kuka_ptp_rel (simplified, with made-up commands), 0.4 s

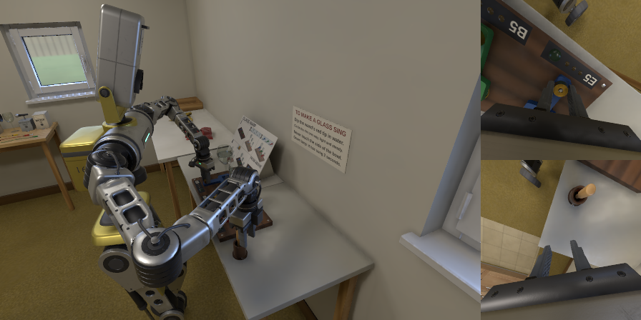R joints 66 60 -69 113 79 -94 91, 400 -260 182, 0 0 -100, 65 76 0, 37. L joints 71 80 -110 126 -118 62 -90, 275 321 51, 0 1 -100, -58 81 1, 27. Torso joints 461. Base. Camera 324 -833 746, 10 88 -46, 99 -14 -5

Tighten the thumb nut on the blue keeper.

R: PTP_REL {A1 -0.02, A2 0.06, A3 0.01, A4 0.02, A5 0.01, A6 0.04, A7 -0.03}
L: PTP_REL {A1 0.25, A2 -0.02, A3 -0.06, A4 -0.35, A5 0.74, A6 -0.15, A7 -37.37}
L: GRIP(14.8)
